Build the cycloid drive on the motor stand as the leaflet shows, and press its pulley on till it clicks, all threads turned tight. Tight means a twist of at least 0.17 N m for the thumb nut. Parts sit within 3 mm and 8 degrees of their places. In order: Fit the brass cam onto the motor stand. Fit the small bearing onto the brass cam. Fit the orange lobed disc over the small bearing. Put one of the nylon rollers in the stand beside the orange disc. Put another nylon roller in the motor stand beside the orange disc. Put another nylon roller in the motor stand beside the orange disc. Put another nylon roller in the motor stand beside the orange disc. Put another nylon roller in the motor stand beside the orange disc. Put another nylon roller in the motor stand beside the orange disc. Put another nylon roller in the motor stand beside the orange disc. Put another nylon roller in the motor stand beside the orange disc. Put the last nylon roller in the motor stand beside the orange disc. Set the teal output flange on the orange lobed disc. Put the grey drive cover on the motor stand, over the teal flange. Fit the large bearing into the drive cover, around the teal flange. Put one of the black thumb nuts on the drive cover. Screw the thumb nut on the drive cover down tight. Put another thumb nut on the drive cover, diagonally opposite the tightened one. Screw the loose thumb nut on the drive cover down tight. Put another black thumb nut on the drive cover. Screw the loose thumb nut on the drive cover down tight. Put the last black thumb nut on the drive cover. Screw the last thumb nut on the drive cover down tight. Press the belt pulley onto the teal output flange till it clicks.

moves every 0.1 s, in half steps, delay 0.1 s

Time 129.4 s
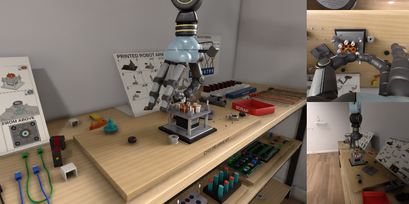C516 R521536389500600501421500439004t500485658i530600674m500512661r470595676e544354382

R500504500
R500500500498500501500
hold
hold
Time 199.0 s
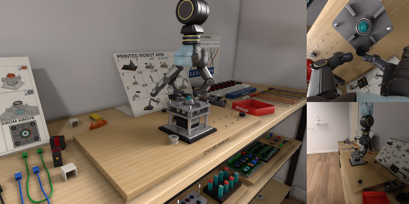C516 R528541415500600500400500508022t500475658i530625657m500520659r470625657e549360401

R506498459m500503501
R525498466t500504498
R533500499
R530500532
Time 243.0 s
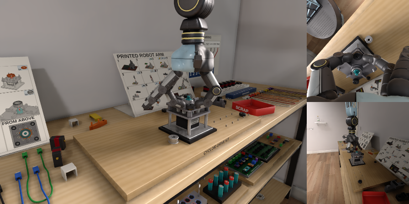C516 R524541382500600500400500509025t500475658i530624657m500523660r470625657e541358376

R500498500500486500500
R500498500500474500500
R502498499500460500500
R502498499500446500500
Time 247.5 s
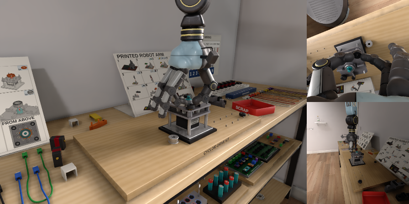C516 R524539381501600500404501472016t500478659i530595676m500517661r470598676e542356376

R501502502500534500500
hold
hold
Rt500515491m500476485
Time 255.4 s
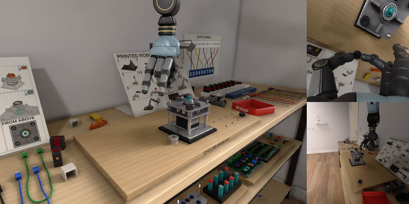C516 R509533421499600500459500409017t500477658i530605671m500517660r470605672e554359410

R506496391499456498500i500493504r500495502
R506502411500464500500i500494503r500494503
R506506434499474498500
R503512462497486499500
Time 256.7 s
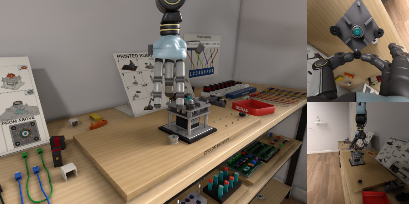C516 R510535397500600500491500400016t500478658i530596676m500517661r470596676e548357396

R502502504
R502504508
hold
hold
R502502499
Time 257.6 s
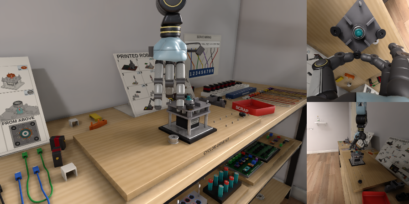C516 R510537398500600500491500400016t500478658i530596676m500517661r470596676e548358396

R500504500
R500500500501500502500
hold
hold
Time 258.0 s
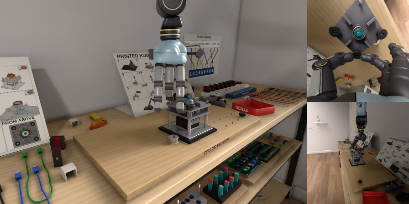C516 R510538398500600500491500400016t500478658i530596676m500517661r470596676e547359396

R500504500
R500508500
R500508500
hold
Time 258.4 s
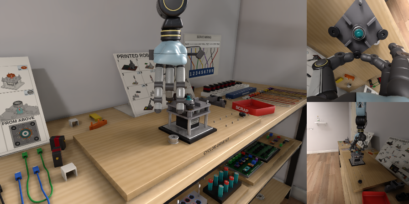C516 R510539398500600500491500400016t500478658i530596676m500517661r470596676e547360396

hold
Rt500505498m500492497
Rt500499500m500499500
Rm500501500
Rt500499500
Rt500498500m500502500
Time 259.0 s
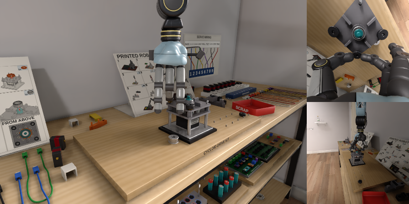C516 R510539397500600500491500400017t500477658i530596676m500517660r470596676e547360396

Rm500502501
Rt500495500m500505501
Rm500505501
Rt500497500m500504500
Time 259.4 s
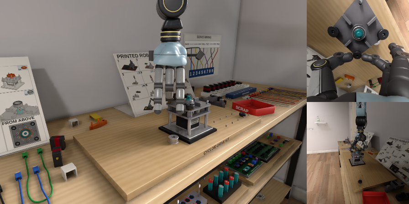C516 R510539398500600500491500400024t500474658i530596676m500521661r470596676e546360396

Rt500501500i500514492r500514492
Ri500517491r500517491
Ri500517490m500500499r500516490
Ri500516489r500516489
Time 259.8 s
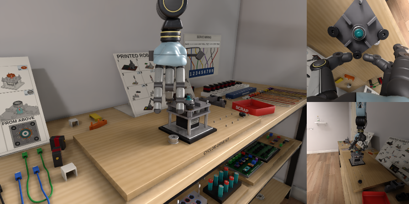C516 R510539398500600500491500400027t500474658i530609669m500524661r470609669e546360396

Ri500512491r500512490
Ri500509493r500509492
Ri500504496r500503497
R501508502i500502498r500505496
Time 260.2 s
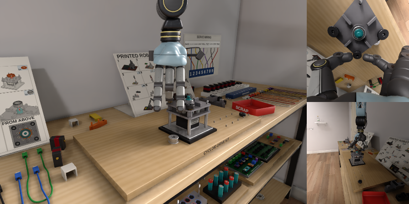C516 R510539398500600500491500400026t500474658i530623659m500523660r470619662e546360396

R504514503i500503497
R512512501
R516504501
R514500509
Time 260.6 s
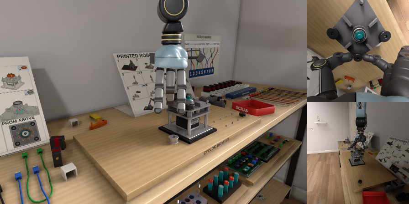C516 R512541398500600500491500400026t500474658i530622659m500523660r470624657e546362396

R503500519
R480500522e499508507
R460500514m500497500e495512503
R461500486502500499500e489508483
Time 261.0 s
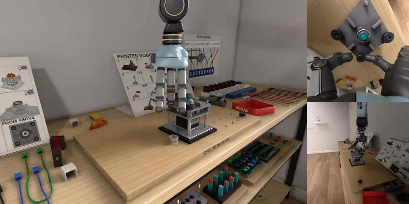C516 R510541400499600500492500400032t500474658i530622659m500529661r470625657e546362397

R486502460m500493498e485502467
R518498461e491492466
R541496488m500499500e502488490
R541500517t500503499m500501500e510492515
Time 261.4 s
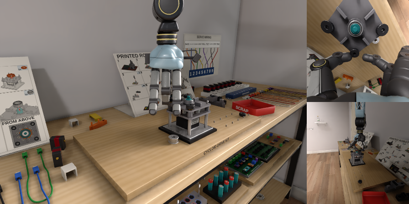C516 R508541396500600501492501400028t500471659i530622659m500522660r470625657e544362393

R522500534t500505498e510498524
R484500533t500504499e507508526
R461502520500500500500t500501500e500514518
R460502489m500495499e491512491
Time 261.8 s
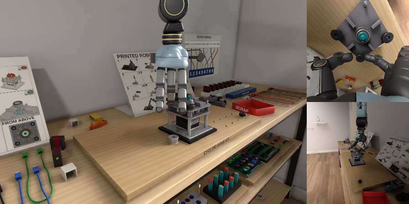C516 R510541400500600500492500400030t500475658i530622659m500528661r470625657e546362396

R484500461m500494499e487502466
R518498461e492490468
R541498488m500499500e501486488
R541500517e508494516
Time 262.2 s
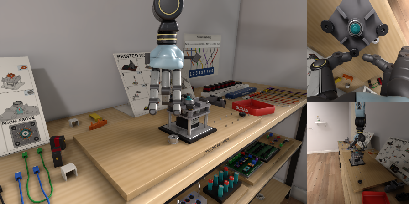C516 R508541396500600501492501400028t500471660i530622659m500522660r470625657e544362393

R522502534t500505498m500501500e511498526
R484500533e508508528
R461500520e501514515
R460500489m500495499e492510489
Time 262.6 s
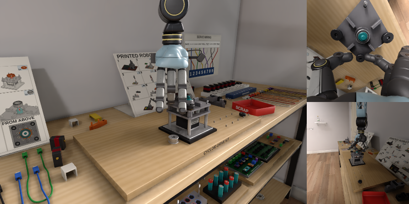C516 R510541400500600500492500400030t500475658i530622659m500528661r470625657e546362397

R484502461m500493498e485504467
R518498461m500496499e491492469
R541498488m500499500e501486488
R541500517t500502499m500501500e509492513
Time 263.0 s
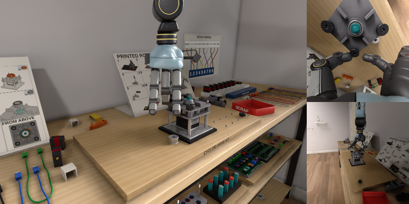C516 R508541396500600501492501400028t500471659i530622659m500522660r470625657e544362393

R524502533t500505498e511498526
R484500533e508508528
R461502520t500501500e500514518
R461500491m500495499e492510489
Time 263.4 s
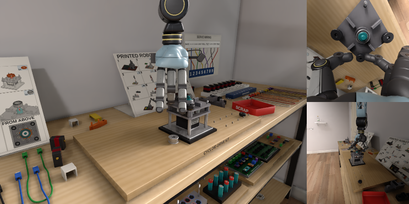C516 R510541400500600500492500400030t500475658i530622659m500528661r470625657e546362397

R484500461m500493498e487502466
R518498461m500496499e491494469
R541498488m500499500e501486488
R541502519e508494516
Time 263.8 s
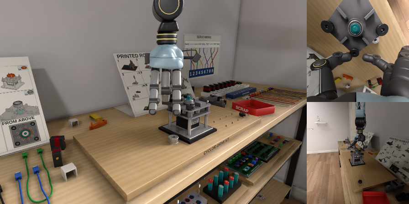C516 R508541396500600501492501400028t500471660i530622659m500522660r470625657e544362393

R522502534t500505497m500501500e512500528
R484500533t500503498e508508528
R461500520t500501499e501512515
R460500489m500494499e490510489
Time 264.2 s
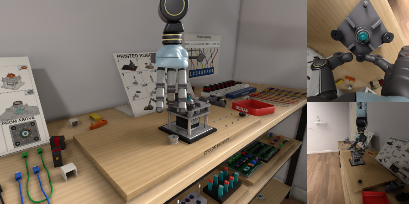C516 R510541400500600500492500400031t500475657i530622659m500529661r470625657e546362397

R484502461m500493498e486502469
R518500461m500496499e491492469
R541498488m500499500e501490488
R541500517m500501500e509492513
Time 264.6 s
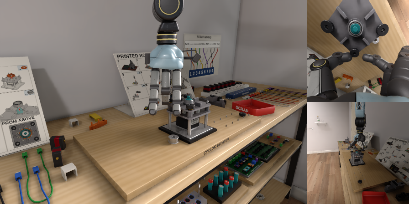C516 R508541396500600501492501400028t500471659i530622659m500522660r470625657e544362393

R522500534t500505499e512500528
R484500533e508508528
R461502520t500501500m500499500e500516518
R460500489m500494499e491508487
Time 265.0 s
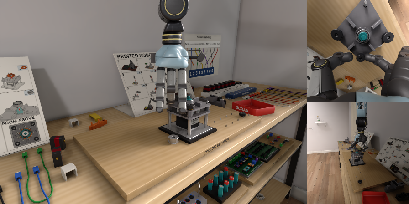C516 R510541400500600500492500400030t500475658i530622659m500529661r470625657e546362397

R484500461m500493499
R518498461
R541498488m500499500
R541502519m500501500
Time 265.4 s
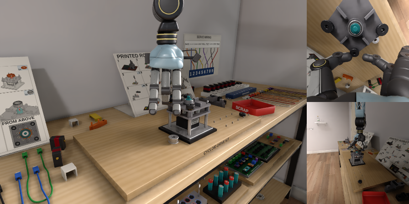C516 R508541396500600501492501400028t500471659i530623659m500522660r470625657e544362393

R524502533t500505498
R484500533
R461500520
R460500489t500501500m500495498
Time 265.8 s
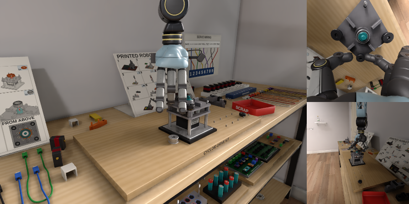C516 R510541400500600500492500400031t500475658i530623659m500529662r470625657e546362397

R484502461t500499500m500493498
R518500461t500499500
R541498488m500499500
R541500517t500503499
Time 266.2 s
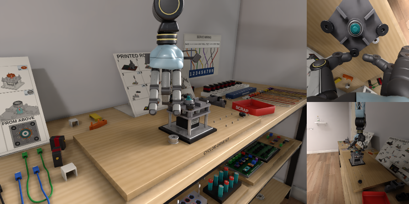C516 R508541396500600501492501400028t500471659i530623659m500522660r470625657e544362393

R522500534t500506498
R483500536t500504499
R461502520t500501500
R460502489
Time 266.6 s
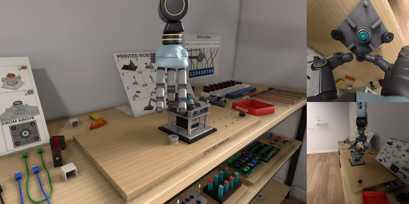C516 R510541400500600500492500400030t500475658i530623659m500529661r470625657e546362397

R484502461m500493498
R518498461
R541496488m500499500
R541500519m500501500
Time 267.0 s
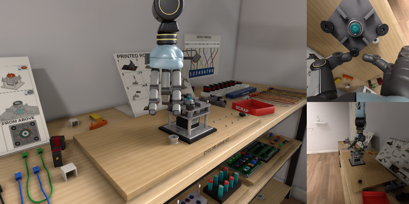C516 R508541396500600501492501400028t500471659i530623659m500522660r470625657e544362393

R522502534t500505498
R484500533
R460500523
R464500517m500494499
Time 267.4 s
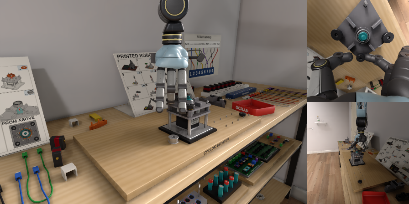C516 R510541400500600500492500400031t500475658i530623659m500529661r470625657e546362397

Rm500493498
Rm500494498
Rm500494498
Rt500499500m500493498
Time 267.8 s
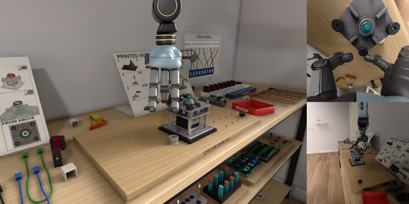C516 R507541401500600500492500400027t500475658i530623659m500526661r470625657e546363399

R499500489
R498498462m500493498
R511498456
R534498473m500501500
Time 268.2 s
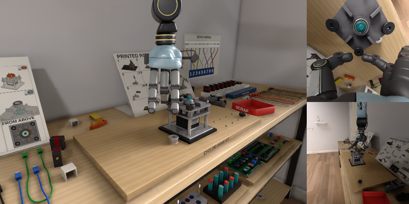C516 R507541397500600500492500400022t500475658i530623659m500519659r470625657e545363396

R541500506t500501500m500503501
R534502527m500504501
R501502536t500505499
R468502530t500502500
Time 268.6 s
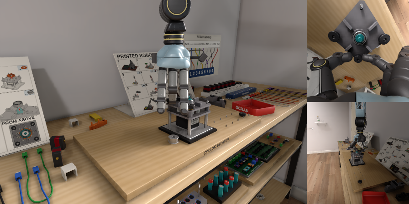C516 R513541399500600500492500400027t500474658i530623659m500524660r470625657e546361395

R458502506e495510498
R472500472m500493498
R500500457m500493498
R533498472m500498500
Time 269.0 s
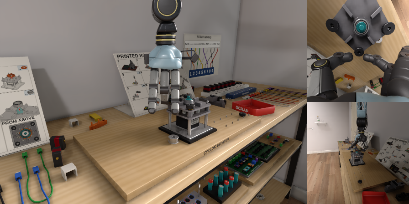C516 R507541397500600500492500400025t500475658i530623659m500523660r470625657e545363396

R541498506
R536502526t500504498m500501500
R502500535t500504498m500501500
R468500530
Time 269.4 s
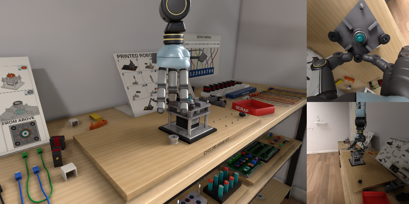C516 R513541399500600500492500400026t500474658i530623659m500524660r470625657e545361395

R458500506t500501500
R472502472t500499500m500493498
R500502457m500494498
R533498472m500498499
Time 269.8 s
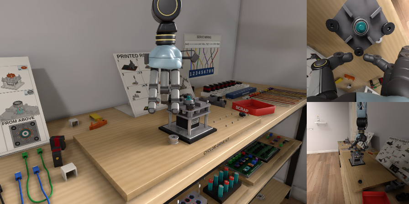C516 R507542397500600500492500400025t500475658i530623659m500523660r470625657e545363396

R541498506t500501500
R535502529m500501501
R502500535t500505499
R468500530t500502499
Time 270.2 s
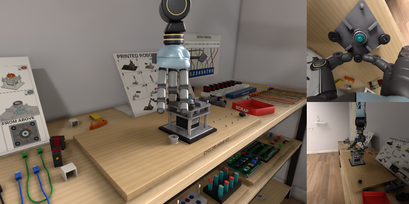C516 R513541399500600500492500400028t500474658i530623659m500524660r470625657e545361395

R457500504t500501500
R470502473m500493498
R501500459m500493497
R533498472m500498499
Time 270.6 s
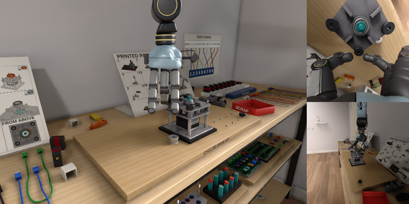C516 R507542397500600500492500400025t500475658i530623659m500523660r470625657e545363396

R541498506
R536502526
R502502535t500504498m500501501
R468500530
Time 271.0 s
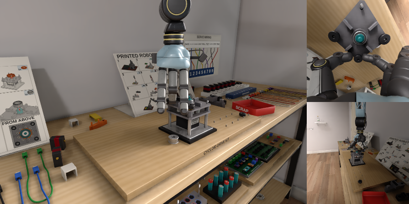C516 R513541399500600500492500400027t500474658i530623659m500524660r470625657e546361395

R458500506m500497499
R470502473t500500501m500493498
R501500459t500500501m500494498
R533498472m500498499
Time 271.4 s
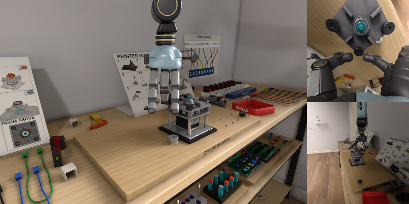C516 R507542397500600500492500400025t500475658i530623659m500523660r470625657e545363396

R541498506t500500499
R536502526t500504498m500501500
R502500535
R468500530
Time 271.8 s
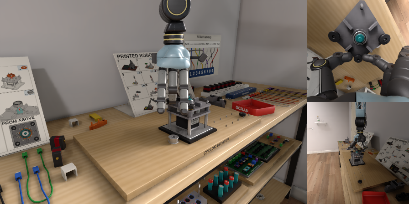C516 R513541399500600500492500400027t500474658i530623659m500524660r470625657e546361395

R457502504
R470502473m500493499
R501500459m500493499
R534496473m500498500
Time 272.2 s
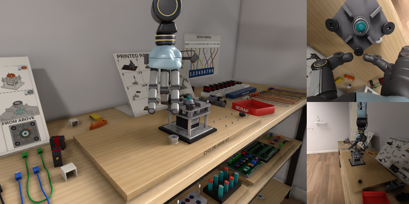C516 R507542397500600500492500400025t500475658i530623659m500523660r470625657e545363396

R543498505
R536502526m500501500
R501502533
R467500528m500501500e506510524
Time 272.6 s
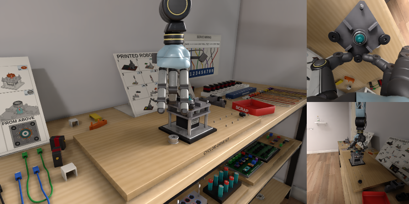C516 R513541399500600501492500400026t500474658i530623659m500524661r470625657e546361395

R458500506e496510500
R470502473m500494498e486506473
R501500459m500494498e487496466
R533498472m500498499e496490479
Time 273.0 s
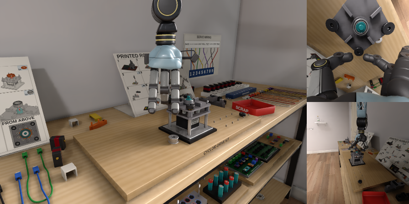C516 R507542397500600500492500400025t500475658i530623659m500524660r470625657e545363396

R541498506e505488502
R536502526m500501501e511498521
R502500535e510504528
R468500530e507512526
